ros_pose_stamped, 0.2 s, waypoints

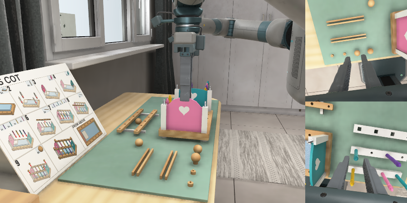R 506 -300 145, 0 0 -100, 1 -100 0, 35. L 442 256 206, 0 0 -100, 0 -100 0, 26. Base. Camera 343 985 374, 25 -94 -24, -97 -25 0
right_pose: {position: {x: 0.5061, y: -0.2995, z: 0.1452}, orientation: {x: -1.000, y: -0.003, z: 0.000, w: 0.001}}
right_gripper: {position: 0.0347}
left_pose: {position: {x: 0.4418, y: 0.2557, z: 0.2064}, orientation: {x: -1.000, y: -0.001, z: 0.000, w: 0.001}}
left_gripper: {position: 0.0262}
base: {forward: 0.0000, left: 0.0000, turn_left: 0.000}

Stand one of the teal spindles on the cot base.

right_pose: {position: {x: 0.5062, y: -0.2989, z: 0.1418}, orientation: {x: -1.000, y: -0.003, z: 0.000, w: 0.001}}
left_pose: {position: {x: 0.4419, y: 0.2556, z: 0.2064}, orientation: {x: -1.000, y: -0.001, z: 0.000, w: 0.000}}
base: {forward: 0.0000, left: 0.0001, turn_left: 0.000}
